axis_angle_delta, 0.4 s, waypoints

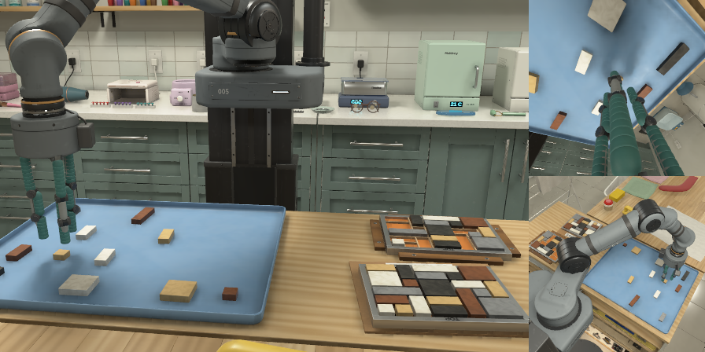R 559 -231 57, 0 0 -100, 96 -28 0, 39. Base. Camera 1324 215 406, -95 -12 -30, -12 99 0

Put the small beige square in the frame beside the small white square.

position: 0.1 -0.3 -1.0; rotation: -0.60 -0.64 -0.48 0.7
base: 0.0 0.0 0.0
